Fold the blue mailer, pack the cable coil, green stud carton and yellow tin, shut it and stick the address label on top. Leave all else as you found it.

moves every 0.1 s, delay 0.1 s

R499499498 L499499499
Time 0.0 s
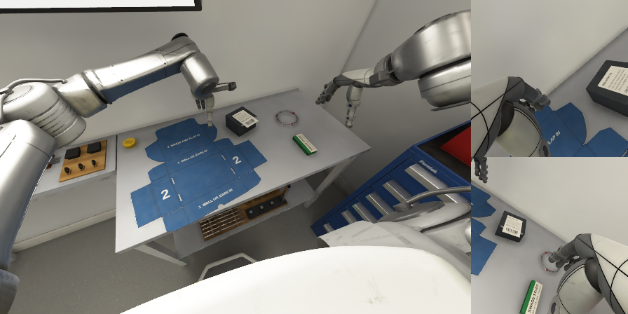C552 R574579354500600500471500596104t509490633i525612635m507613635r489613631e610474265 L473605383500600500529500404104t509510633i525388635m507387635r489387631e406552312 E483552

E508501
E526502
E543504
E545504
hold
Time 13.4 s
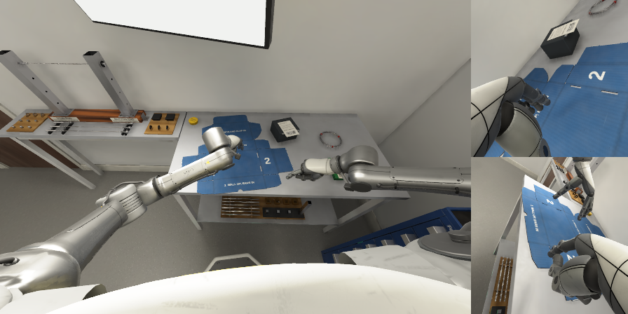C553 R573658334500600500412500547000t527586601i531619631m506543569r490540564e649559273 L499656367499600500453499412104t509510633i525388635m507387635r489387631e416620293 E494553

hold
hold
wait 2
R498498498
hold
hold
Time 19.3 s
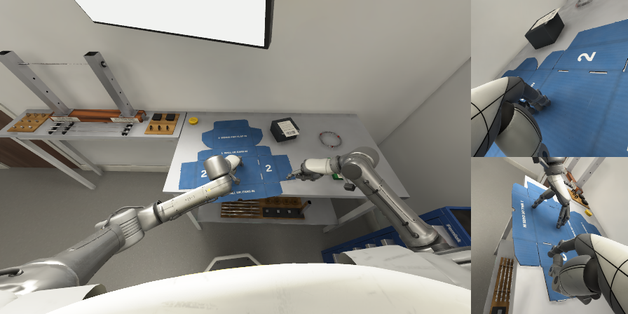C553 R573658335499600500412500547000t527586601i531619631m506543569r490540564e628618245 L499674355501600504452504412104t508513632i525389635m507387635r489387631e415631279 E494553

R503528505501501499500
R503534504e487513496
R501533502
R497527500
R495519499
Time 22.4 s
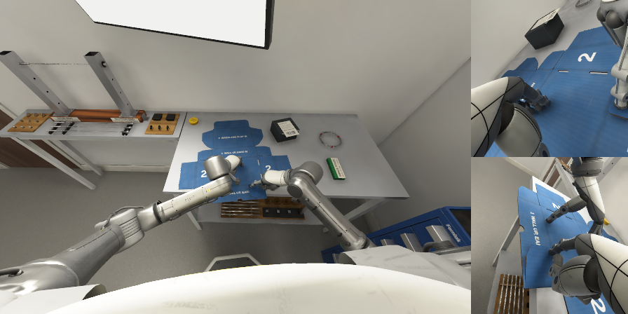C553 R536674333499600501412499548000t527586601i532622629m506543569r490540564e603636249 L499674355501600504452504412104t509512632i525389635m507388635r489387631e415631279 E494553

R515464502i499495502
R520456504e520487514
R523459509i501502499e520486516 Lm500517502
R523476522e515486522
R522494536i501503499e509488528
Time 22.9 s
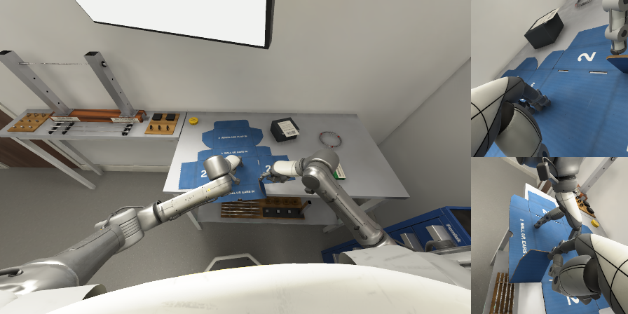C553 R545657335500600501412500548000t527586601i530615632m506543569r490540564e611631254 L499674355501600504452503412104t509511632i525389635m507387635r489387631e415631280 E494553

R521504544e504490531
R520507546i501501500e500492531
R519508545
R519509544
R519509544
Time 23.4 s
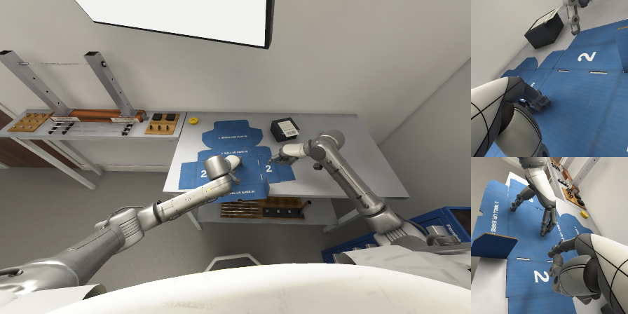C553 R556658357500600500412500548000t527586601i531619631m506543569r490540564e613625270 L499674355501600504452503412104t509511632i525389635m507387635r489387631e415631279 E494553

R519508545
R518508545
R517511543 Lm499517502
R514522532
R509533520
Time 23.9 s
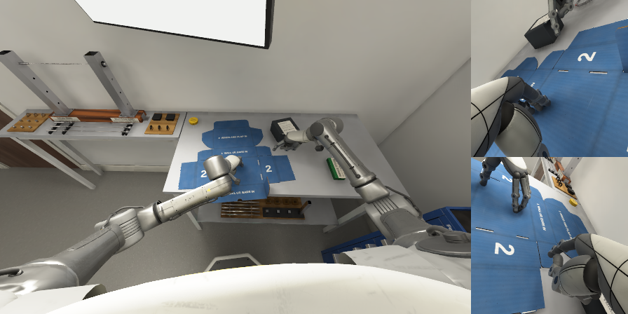C553 R567663381500600500412500548000t527586601i531619631m506543569r490540564e610619287 L499674354501600504452503412104t509511632i525389635m507388635r489387631e415631279 E494553

R502531508 Lm500516502
R495522501
R490511498
R488503498 Lm500516503
R490497498
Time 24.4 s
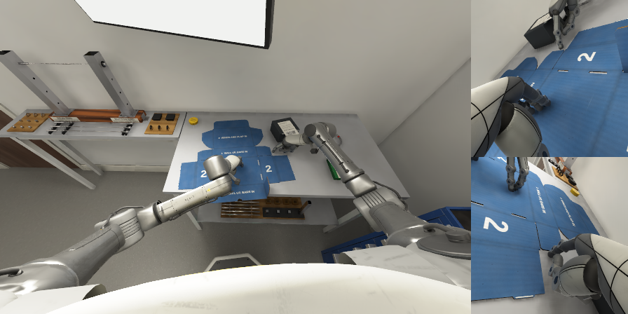C553 R567676386500600500412500548000t527586601i531619631m506543569r490540564e605620291 L499674354501600503452503412104t509511632i525389635m506387635r489387631e415631279 E494553

R494493498
R494487499
R493483499
R489480498i504505498e498499503
R486479497i504506498
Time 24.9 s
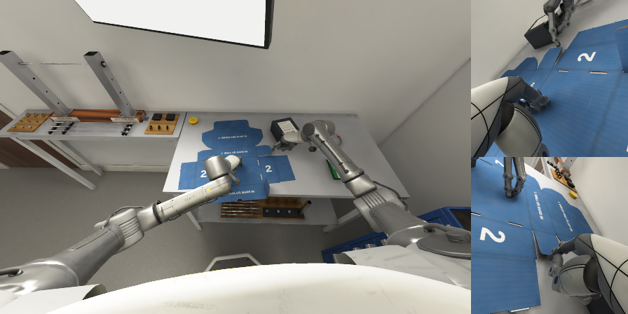C553 R565671386500600501413500549000t527586601i528613633m506543569r490540564e605620291 L499674354501600503452503412104t509511632i525389635m506387635r489387631e415631279 E494553

R481480497i505508497
R477482497
R474487496i507512495
R471495495i508515494
R467505494i508514495
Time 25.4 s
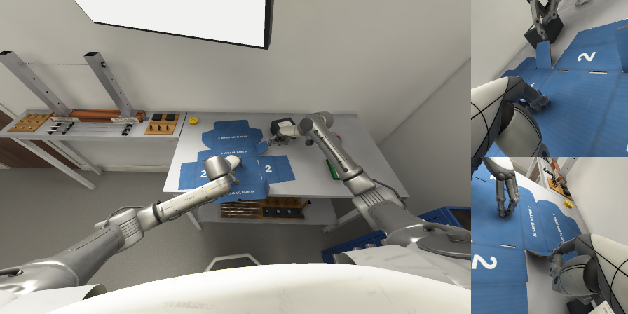C553 R556660386500600502413499549000t527586601i528610633m506543569r490540564e604620292 L499675355500600503452503412104t509511632i525389635m506387635r489387631e415631279 E494553

R464515494i507512495
R466517497i502502499
R470515497i501497502
R473517496i498494504
R477519496i497494504
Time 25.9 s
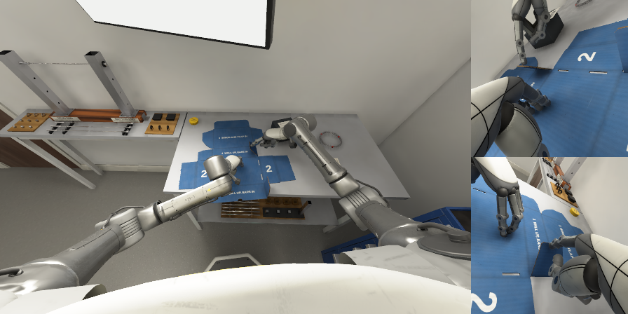C553 R540664383499600501412499548000t527586601i539632624m506543569r490540564e596624294 L499674354501600503452503412104t509510632i525389635m507387635r489387631e416631279 E494553

R482523497i496495503
R486523498i497495503
R493515499i497494503
R497505499i496493503
Ri496493503
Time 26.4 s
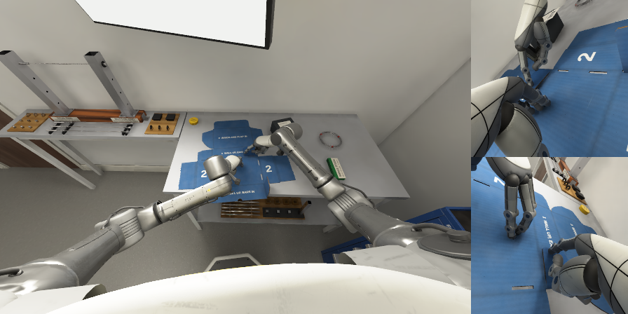C553 R531674382500600501412500548000t527586601i534624629m506543569r490540564e590627293 L499674354501600503452503412104t509510632i525389635m507387635r489387631e415631279 E494553

Ri497493503
R502499501i497492503
R509483501i497492503
R515465502i498493502e512492506
R521456502i500496500
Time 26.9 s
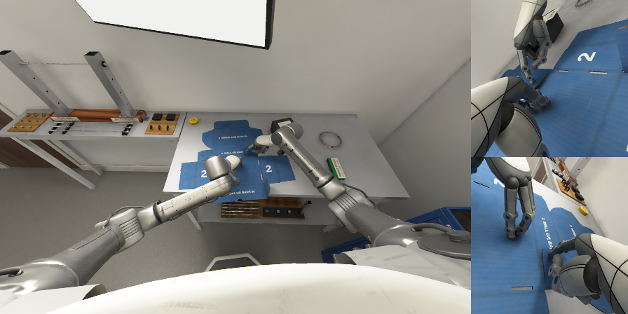C553 R533671382500600501412499548000t527586601i530616632m506543569r490540564e591627293 L499674354501600503452503412104t509510632i525389635m507387635r489387631e416631279 E494553

R526460500i501502499
R534475494i502505498
R541492488
R545502485i501503499
R545506484i500501500
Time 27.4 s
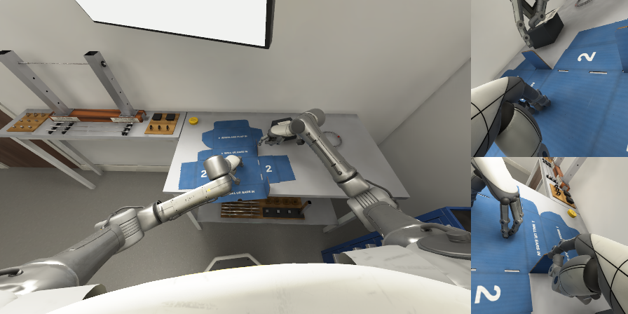C553 R549655380500600501412500548000t527586601i531617631m506543569r490540564e603622291 L499674354501600503452503412104t509510632i525389635m507387635r489387631e415631279 E494553

R545509483
R545509483e521496476
R545508483e520496477
R544508483e520494478
R544509483
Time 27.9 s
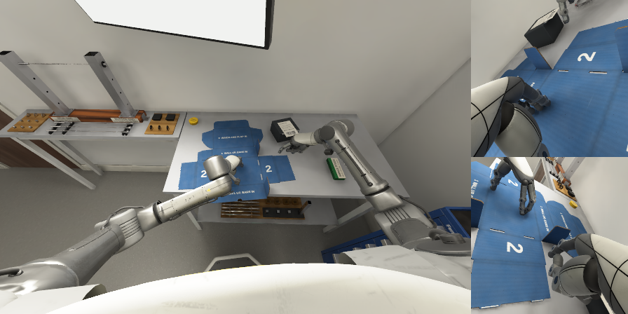C553 R573659371500600501412499548000t527586601i531618631m506543569r490540564e617619277 L499674355501600503452503412104t509510632i525389635m506387635r489387631e415631279 E494553

R542512484
R531524489
R518536494
R505533498 Lm500517502
R496522499
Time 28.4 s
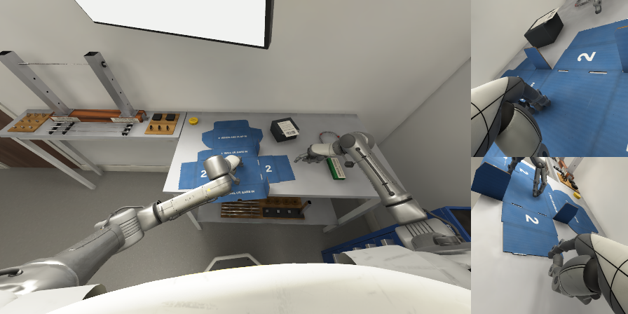C553 R592670364500600501412499548000t527586601i531618631m506543569r490540564e622618268 L499674355501600503452503412104t509510632i525389635m506387635r489387631e415631280 E494553

R489510498
R486502498 Lm500516502
R489496498
R494491499i501501500
R495487499
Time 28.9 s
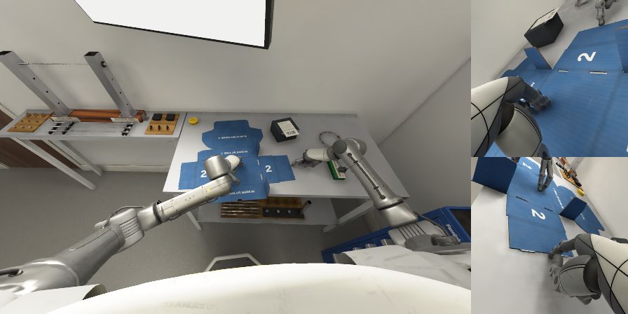C553 R588676363500600501412500548000t527586601i529615632m506543569r490540564e620621267 L499674355501600503452503412104t509511632i525389635m506387635r489387631e415631279 E494553

R493482499i503505498
R489479499i504506498
R485479499 Lm500516503
R481480498i506508497e497501504
R479484497i506509497
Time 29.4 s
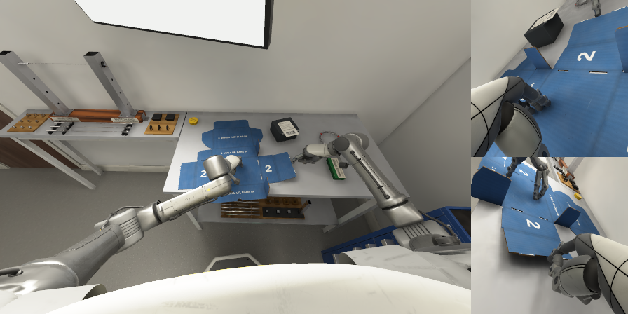C553 R585667363501600501413500549000t527586601i527610634m506543569r490540564e621619267 L499674355500600503452503412104t509511632i525389635m506388635r489387631e415631279 E494553

R484491497i507510497 Lm500515503
hold
Ri508513495
Ri509515495
Ri510515494
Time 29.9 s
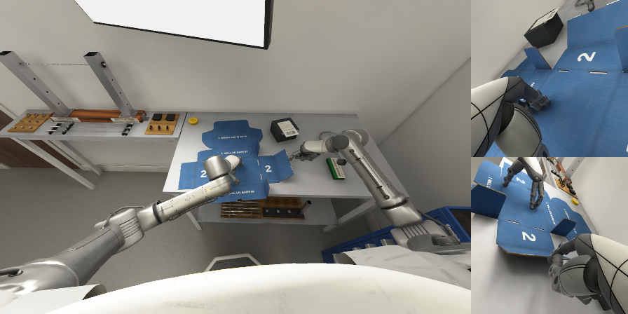C553 R580661363499600502413499549000t527586601i527610634m506543569r490540564e621620268 L499674355500600503452503412104t509510632i525389635m506387635r489387631e415631280 E494553

R499504499i511517493
R508506500i511519491
R516509501i509516492
R520516502i506511494
R518522502i505508495
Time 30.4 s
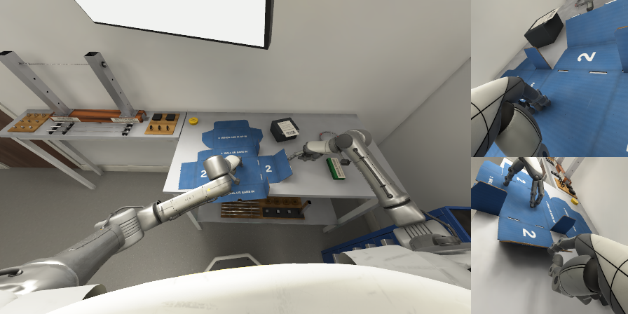C553 R585663363499600501413498549000t527586601i537626627m506543569r490540564e622619268 L499674355501600503452503412104t509510632i525389635m506387635r489387631e415631280 E494553

R511530501i502506496
R502530500i500504498
R492519499i499504498
R487503499i501504498
R487490499i500503499
